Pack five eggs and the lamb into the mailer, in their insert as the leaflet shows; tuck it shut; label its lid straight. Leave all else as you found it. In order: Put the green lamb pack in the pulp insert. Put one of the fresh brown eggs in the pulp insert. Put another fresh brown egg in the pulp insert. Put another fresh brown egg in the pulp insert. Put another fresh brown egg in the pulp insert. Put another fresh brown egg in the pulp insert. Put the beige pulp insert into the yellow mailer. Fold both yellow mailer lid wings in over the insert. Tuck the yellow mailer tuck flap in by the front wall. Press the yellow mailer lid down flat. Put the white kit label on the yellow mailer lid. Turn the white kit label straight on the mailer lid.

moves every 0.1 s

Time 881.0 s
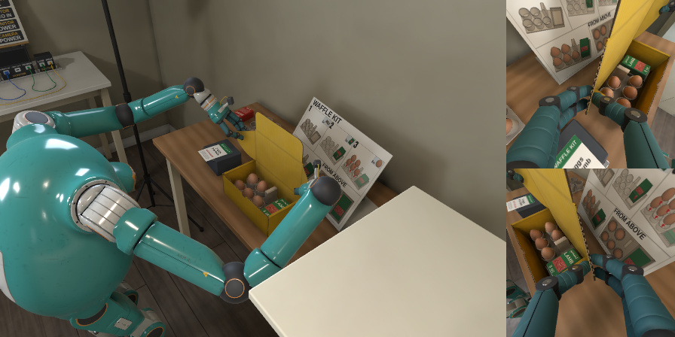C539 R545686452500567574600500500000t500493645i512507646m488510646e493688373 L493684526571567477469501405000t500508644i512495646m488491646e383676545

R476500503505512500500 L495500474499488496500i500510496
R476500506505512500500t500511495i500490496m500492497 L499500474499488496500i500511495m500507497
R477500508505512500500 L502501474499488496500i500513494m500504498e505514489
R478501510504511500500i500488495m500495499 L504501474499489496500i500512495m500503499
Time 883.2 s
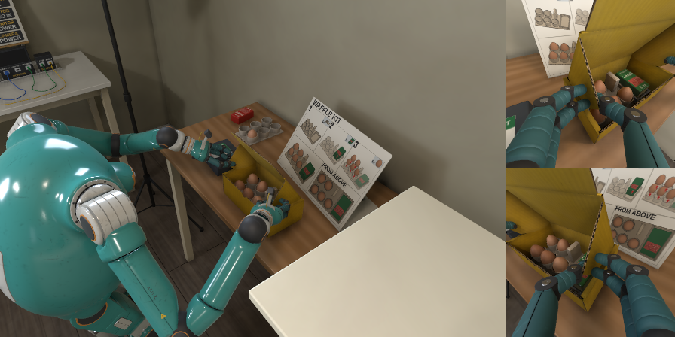C539 R522699452529545584594500467005t500490646i512514648m488508647e461716360 L485696504590544502502500400003t500510646i512486648m488492646e373702535

Rt500497500i500503500m500503500
Rt500496500i500504500m500504500
Rt500491499i500507499m500509500
Rt500484499i500514499m500516500
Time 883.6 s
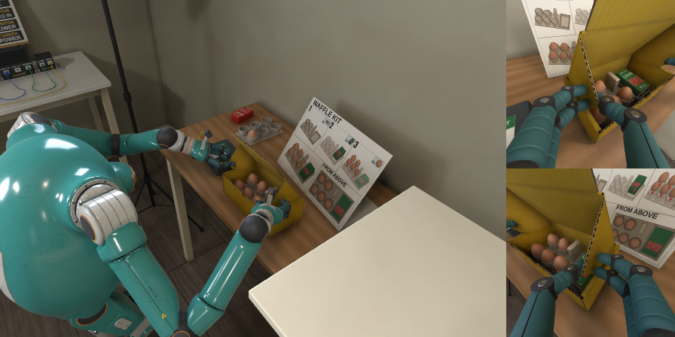C539 R522699452528545584595500468017t500484646i512520647m488514647e462716360 L485696504590544502502500400003t500510646i512486648m488493646e373702535

Rt500478499i500520499m500523500
Rt500477500i500521499m500524500
Ri500513500 Li500520491m500501500
Rt500492500
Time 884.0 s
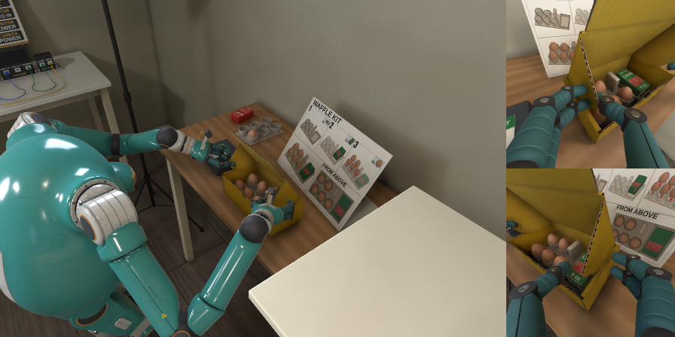C539 R522699452528546585595500469062t500460646i512540647m488538647e462716360 L485696504590544502502500400003t500510646i512486648m488492646e373702535

hold
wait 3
R500500499
R496500496
R490500491
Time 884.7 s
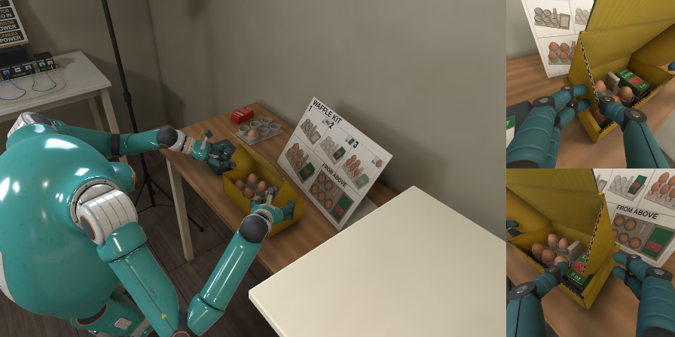C539 R521699452528545584595500469065t500459646i512541647m488540647e461716359 L485696504590544502502500400003t500510646i512486648m488492647e373702535

R486497487
R484493482501499500500
R495483484503498499500
R514471491505497497500
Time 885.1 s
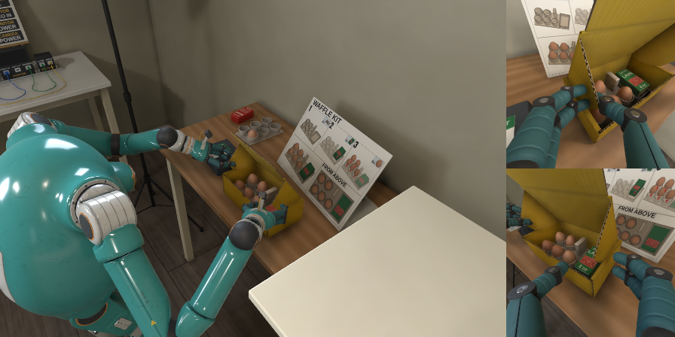C539 R516695445527544586595500470065t500459646i512541647m488540647e457715354 L485696504590544502502500400004t500510646i512486648m488492647e373702535

R528462498507496496500
R533458503507495497500
R532456508507495497500
R529454512506495497500
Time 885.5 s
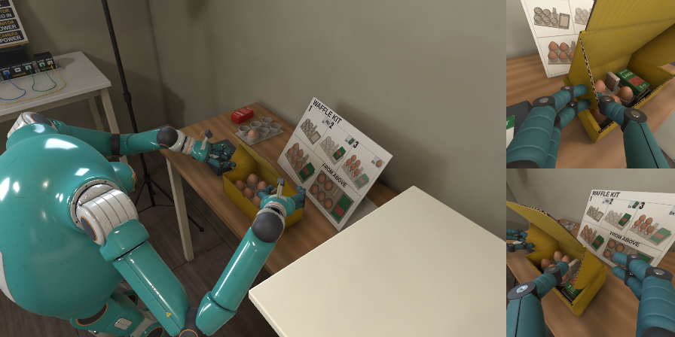C539 R529677446523533591597498476065t500459646i512541647m488540647e471708359 L485697504590544502502500400003t500510646i512486647m488492647e373702535

R525454517504495497500
R521455521503495498500e538472524
R517456527501494498500e536469527
R512458533499494499500
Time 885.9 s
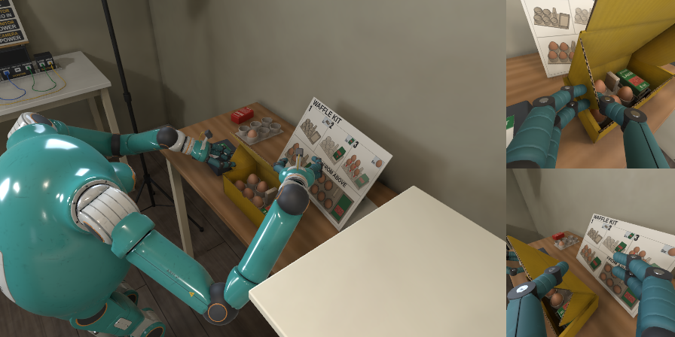C539 R538658456516529594599496485065t500459646i512541647m488540647e488695369 L485697504590544502502500400003t500510646i512486647m488492647e373702535

R504462538496493499500
R495470543493492499500 Lt500490496m500501500
R484481544489492499500
R474495543486492500500
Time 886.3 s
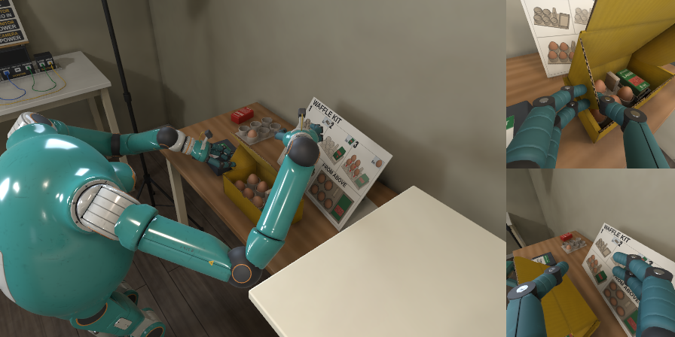C539 R536645474505539592600493497065t500459646i512541647m488540647e500677381 L485697504590545502502500400004t500510646i512486647m488492647e373702535

R468509537484493500500
R464521529483493500500
R463528521483494500500
R466531515485495499500
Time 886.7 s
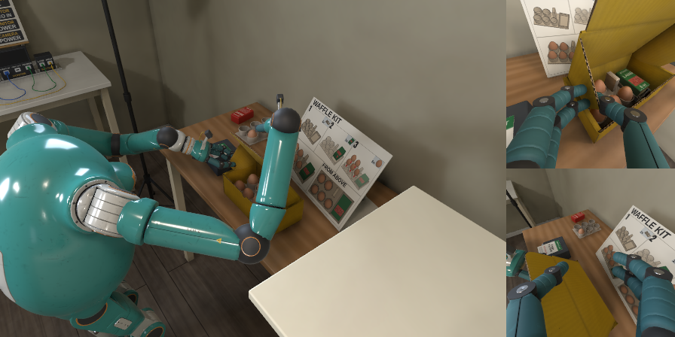C539 R521653487496560580599494509065t500459646i512541647m488540647e503670390 L485697504590545502502500400004t500510646i512486647m488492647e373702535

R471527507489496499500
R478521499494498499500
R482516492498499499500
R484514489501499498500
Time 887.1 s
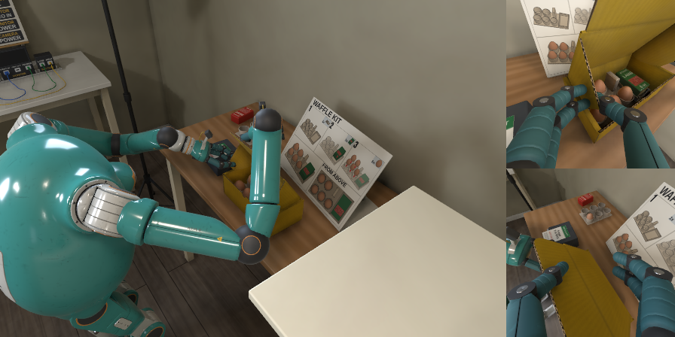C539 R510663487495569573599494513065t500459646i512541647m488540647e503672389 L485697504589545502502500400004t500510646i512486647m488492647e373702535

R485513488502500497500
R486514489502500497500
R487517490503500496500 Li500521491m500500499
R489520491504499495500t500497500
